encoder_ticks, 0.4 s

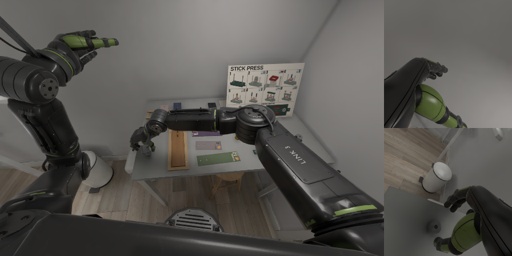R joints 80 -12 -101 72 83 -41 0, 379 256 55, 0 1 -100, 7 100 1, 59, tips 15 10 124, 24 84 125, 6 83 125, -10 40 66, -21 40 59. L joints 39 35 8 137 25 -88 111, 492 300 457, 85 -53 -5, -53 -85 4, 96, tips 15 12 123, 21 -106 124, 4 -106 125, -13 -107 122, -28 -104 102. Torso joints 464. Base. Camera 99 10 577, 63 6 -78, 10 -100 0
2955,1917,895,2872,2989,1585,2048,59,15,10,124,24,84,125,6,83,125,-10,40,66,-21,40,59,2488,2449,2141,3609,2329,1044,3309,96,15,12,123,21,-106,124,4,-106,125,-13,-107,122,-28,-104,102,464,0,0,2048

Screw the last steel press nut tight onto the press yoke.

2886,1925,912,2891,2797,1557,2246,43,15,18,124,24,74,125,6,74,125,-10,40,66,-21,40,59,2486,2448,2141,3610,2329,1045,3308,96,15,12,123,21,-106,124,4,-106,125,-13,-107,122,-28,-104,102,464,0,0,2048
